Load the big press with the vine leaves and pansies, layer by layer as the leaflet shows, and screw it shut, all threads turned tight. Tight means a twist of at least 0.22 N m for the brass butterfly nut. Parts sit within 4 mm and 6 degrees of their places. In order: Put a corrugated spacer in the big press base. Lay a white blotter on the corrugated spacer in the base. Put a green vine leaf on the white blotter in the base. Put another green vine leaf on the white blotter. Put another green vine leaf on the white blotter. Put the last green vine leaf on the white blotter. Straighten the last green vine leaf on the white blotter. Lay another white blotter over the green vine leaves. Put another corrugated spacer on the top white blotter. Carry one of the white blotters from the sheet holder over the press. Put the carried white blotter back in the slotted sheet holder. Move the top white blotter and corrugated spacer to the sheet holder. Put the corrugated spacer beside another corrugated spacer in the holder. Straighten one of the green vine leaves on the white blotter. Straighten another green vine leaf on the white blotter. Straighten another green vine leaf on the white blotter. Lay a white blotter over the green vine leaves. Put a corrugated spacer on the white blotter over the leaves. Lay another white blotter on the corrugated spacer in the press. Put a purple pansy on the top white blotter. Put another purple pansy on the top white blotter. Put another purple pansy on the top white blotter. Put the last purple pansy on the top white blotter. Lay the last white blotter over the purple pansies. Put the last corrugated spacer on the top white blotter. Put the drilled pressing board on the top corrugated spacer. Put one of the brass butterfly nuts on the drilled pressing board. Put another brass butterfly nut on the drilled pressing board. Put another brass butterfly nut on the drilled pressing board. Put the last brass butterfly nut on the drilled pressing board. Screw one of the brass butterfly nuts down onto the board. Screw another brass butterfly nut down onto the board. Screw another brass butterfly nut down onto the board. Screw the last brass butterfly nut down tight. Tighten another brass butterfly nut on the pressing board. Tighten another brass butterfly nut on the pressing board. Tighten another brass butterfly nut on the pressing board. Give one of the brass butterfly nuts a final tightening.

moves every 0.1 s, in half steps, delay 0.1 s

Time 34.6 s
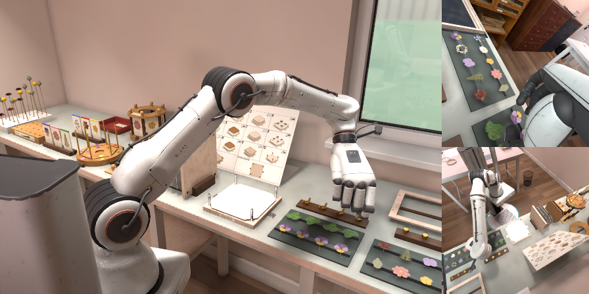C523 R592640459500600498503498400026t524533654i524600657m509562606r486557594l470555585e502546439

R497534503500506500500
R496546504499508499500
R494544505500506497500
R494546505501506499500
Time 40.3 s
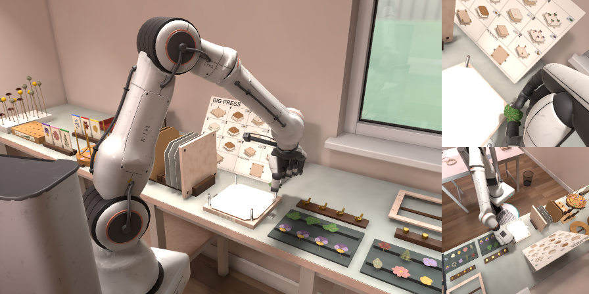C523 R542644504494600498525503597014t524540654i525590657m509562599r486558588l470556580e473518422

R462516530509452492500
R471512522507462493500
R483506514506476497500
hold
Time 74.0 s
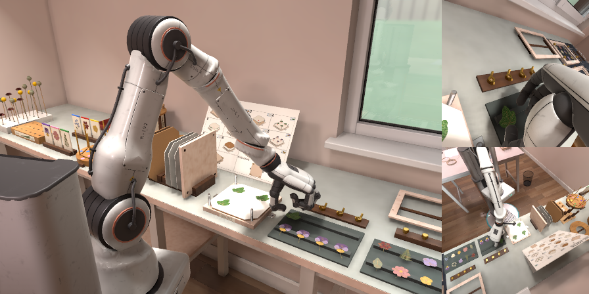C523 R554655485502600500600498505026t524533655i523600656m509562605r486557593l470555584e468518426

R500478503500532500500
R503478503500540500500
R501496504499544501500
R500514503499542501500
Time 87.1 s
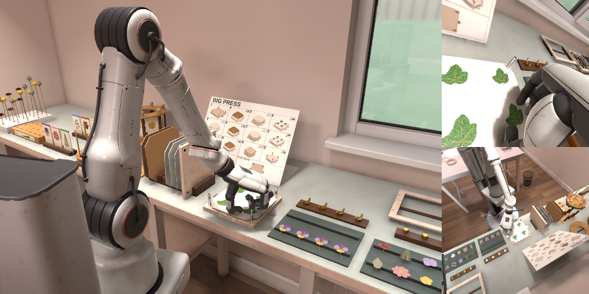C523 R519659491503600501597497524026t523533654i524600656m509562606r486557594l470555585e455514423

Rt501507500
Ri500495500
Rt500498500i500499500m500500499r500500499
Rm500500497r500500497l501501498
Ri500499499m500500496r500500496l501501497
Rt500501500i500498500m500500496r500500496l501501497
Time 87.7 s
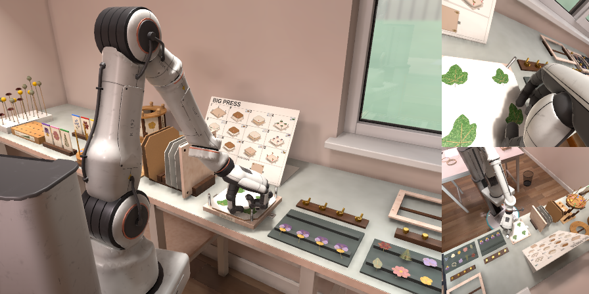C523 R519659491503600501597497524020t524538655i524596657m509562604r486557593l470555584e455514423

Rl500500498
Ri500498500m500500498
Rl500500499
hold
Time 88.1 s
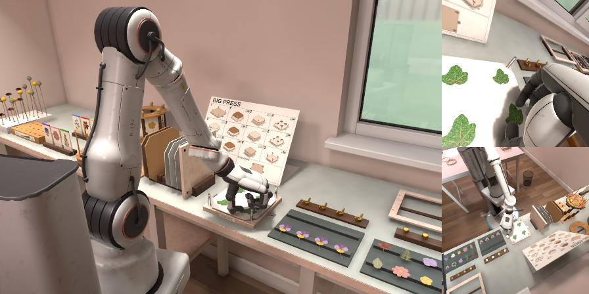C523 R519659491503600501597497524020t524537655i524596657m509562600r486557590l470556581e455514422

Rr499501499
hold
hold
hold
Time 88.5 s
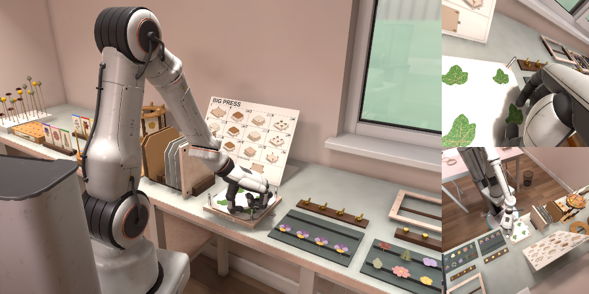C523 R519659491503600501597497524020t524537655i524596657m509562600r486558589l470556580e455514422

hold
R499498499500504500500
R496498498500508500500
R493500498500510500500
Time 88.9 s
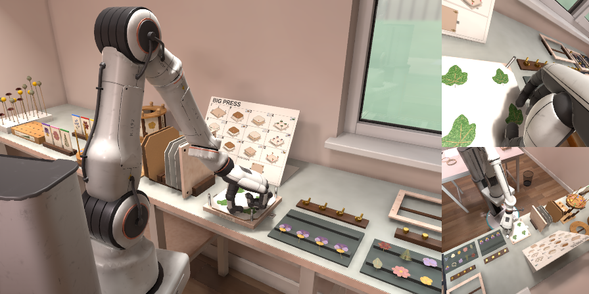C523 R518659491503600501597497522020t524537655i524595657m509562600r486558589l470556580e455514423

R493500498500508500500t500502499
R496500498500504500500
hold
hold
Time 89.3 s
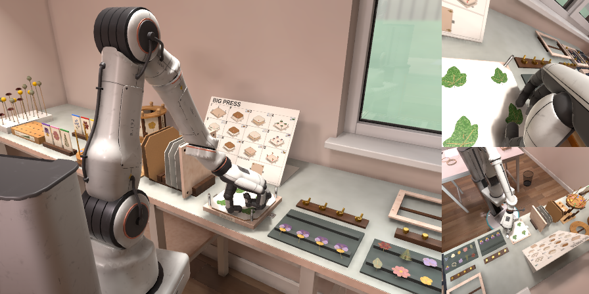C523 R517659491503600501598496518019t524538654i524595657m509562600r486558589l470556580e454514423

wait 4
R500500500t500501500
R500498500t500501500i500499500
Rt500499500i500501500
R500496500t500498500i500502500
Rt499495500i499505500m500500501r500500501l500500501
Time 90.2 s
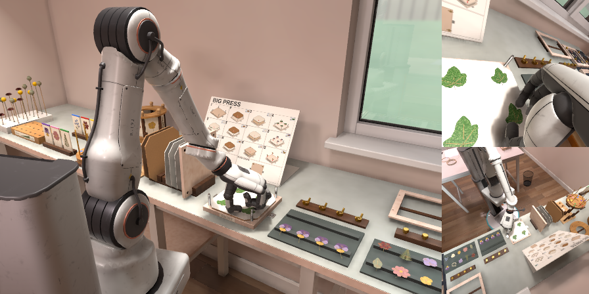C523 R517659491503600501598497518019t524538655i524595657m509562600r486558589l470556580e454514423

Rm500500502r500500502l500500502
Rm500500504r500500503
Rm500500504r500500503l501500502
R500496497
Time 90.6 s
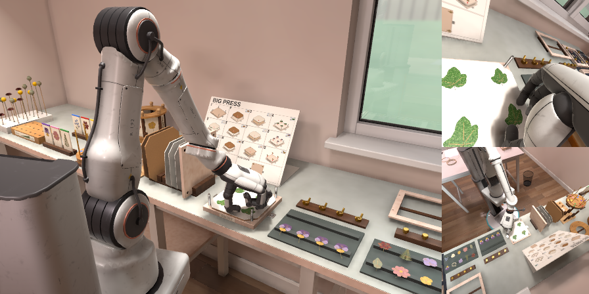C523 R517658491503600501598497518026t523533654i523600657m509562602r486558591l469556582e454514423

R499486499m500500502r500499502l501499502
R500470500500502500500
R499444501499512501500
R494424505500524503500
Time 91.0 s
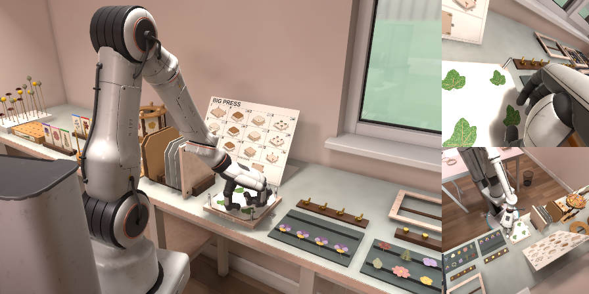C523 R517655491503600501598496517026t523533655i523600657m509562605r486557593l470555584e453513420

R477418522498536504500
R461422537497542506500
R458442540497536506500
R466466531498524504500
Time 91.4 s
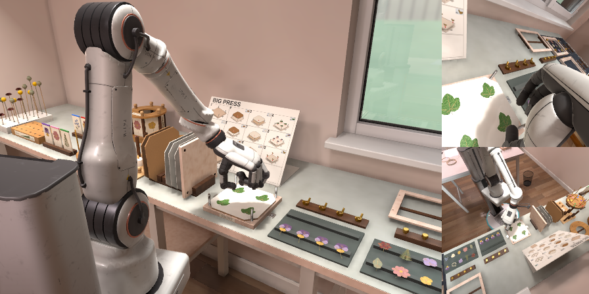C523 R514640495502600501600498497026t523533655i523600657m509562605r486557593l470555584e448511416

R482486516498512504500
R496496504
hold
R501498499500500500500
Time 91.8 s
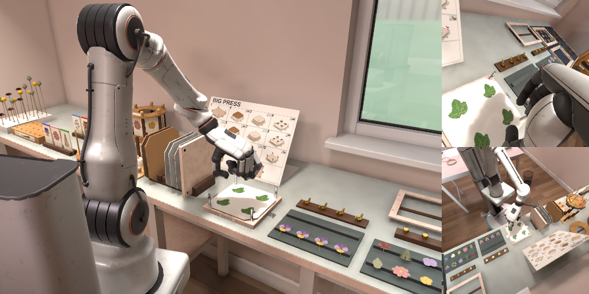C523 R508634500500600500598500481026t523533655i523600657m509562605r486557593l470555584e448512419

hold
R499500499
hold
Rt501497505i499505507
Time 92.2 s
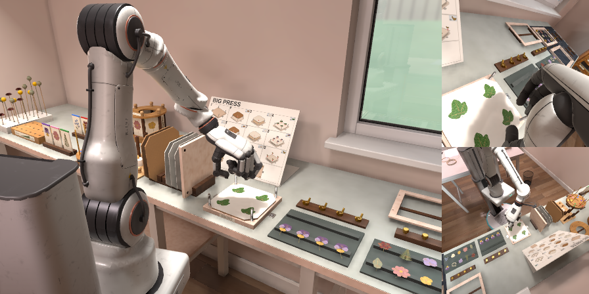C523 R508634500500600500598500481026t523533655i523600657m509562605r486557593l470555584e448512419

Rt500485517i497520518
Rt503470522i498537520
Rt500461515i500536511
Rt499467504i501526501
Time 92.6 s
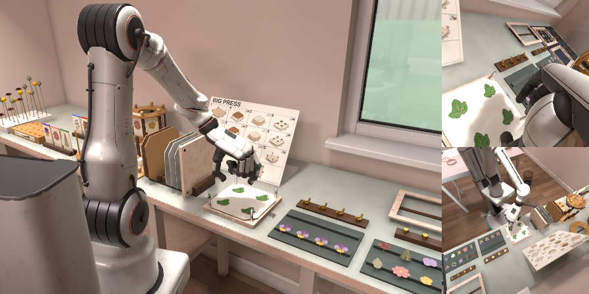C523 R508634500500600500598500481053t524518671i520622675m509562605r486557593l470555584e448512419

Rt497481498
hold
hold
R505484506500506500500t499507501i500497501
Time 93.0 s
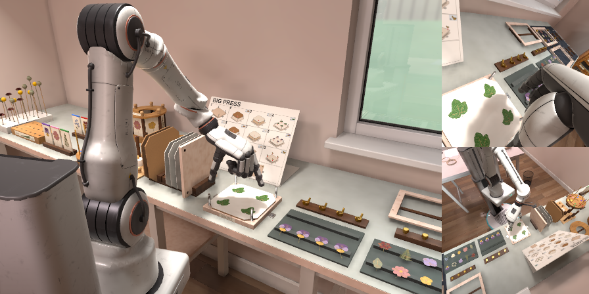C523 R508634500500600500598500481098t522485675i521649676m509562605r486557593l470555584e448512419

R511466514500512500500t499513502i500492502
R518446525500518500500t499517501i500489501
R522430532500524500500t500513500i500489501
R526416539500530500500t500510500i500489500
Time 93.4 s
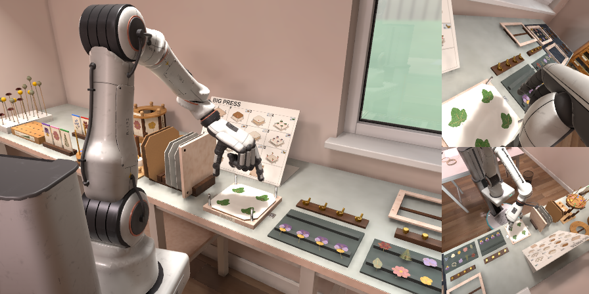C523 R511627503500600500596500473082t521497677i521640678m509562605r486557593l470555584e449512421

R528412542500532500500t500511500i500488500
R527418540500530500500t500514500i500489500
R524428535500526500500t500512500i500489500
R516446526499520501500t500510500i500488500
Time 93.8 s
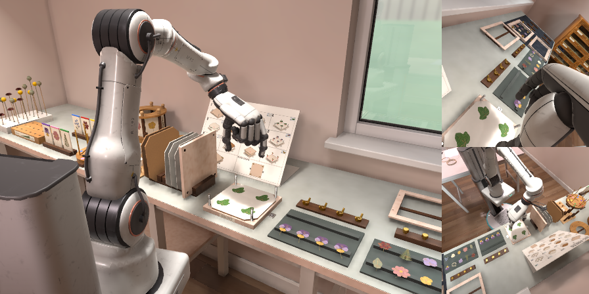C523 R516609512500600500588500452060t521512677i521625678m509562605r486557593l470555584e452515428

R511462517499514501500t500509500i500488500
R507480507t500509500i500488500
Rt500509500i500488500
Rt500509500i500488500
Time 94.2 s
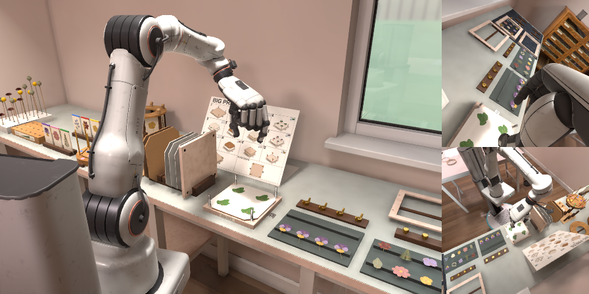C523 R519601516500600500582500443042t521523677i521612678m509562605r486557593l470555584e454518435

R499498499t500509500i500487500
Rt500510500i500487500
Rt500510500i501487500
Rt500511500i500492500
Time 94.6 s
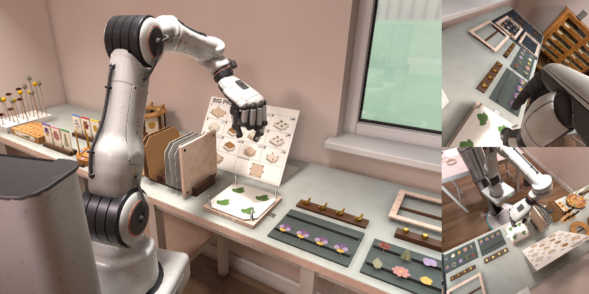C523 R519601516500600500582500443024t521534677i521597678m509562605r486557593l470555584e454518434

Rt500510500i500494500 B501504500
Rt500503499i500495499 B504513500
Rt500500499i500498500 B507525500
Rt500502499i501497499 B510537500
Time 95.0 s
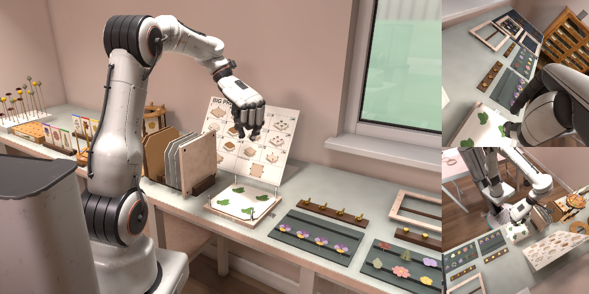C523 R518601517499600500582500443005t522547677i522585678m509562605r486557593l470555584e452518436

Rt501511498i502490497m500500497r500501498l500501498 B513546500
Rt502520494i503481493m500499495r500500496l501500496 B515553500
Rt499497501i499503501m500500499r500500499l501500500 B517558500
Rt499494502i499507502m500500502r500500502 B517561500
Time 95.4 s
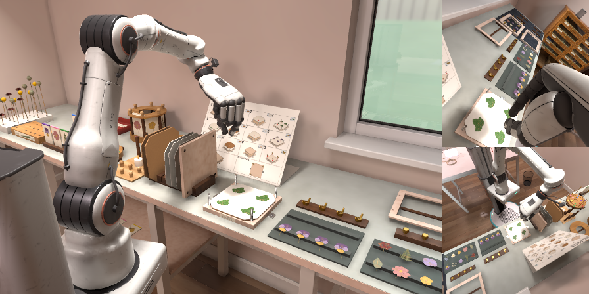C523 R500601527499600500582500443000t522556674i524575675m509561603r486557592l470556583e436518446

Rt499495502i499506502m500501500r500501500l500501500 B518562500
Rt500498501i499504501m500500502r500500502l500500501 B517561500
Rl500500501 B516556500
B514550500
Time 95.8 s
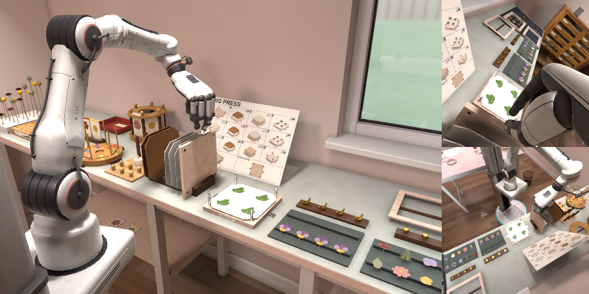C523 R476601542500600500582500443000t521550676i523581677m509562603r486557592l470556583e412518460

B512542500
B509533500
B506522500
B503510500
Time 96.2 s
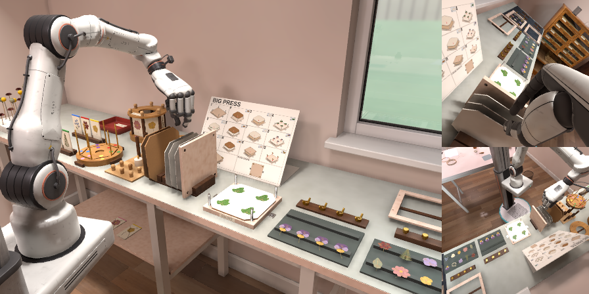C523 R461601551500600499582500443002t521549676i522583678m509562605r486557594l470556584e395518470

hold
hold
hold
hold
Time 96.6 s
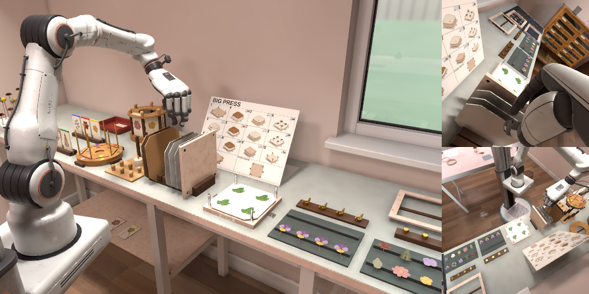C523 R458601553500600499582500443002t521549676i522583678m509562605r486557594l470556584e393518472

hold
hold
R502516496
R503532494
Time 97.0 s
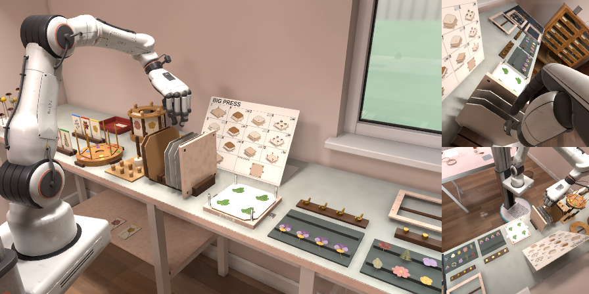C523 R458601553500600500582500443002t521549676i522583678m509562605r486557594l470556584e393518472

R504540493
R504540493
R502540496
R499534499
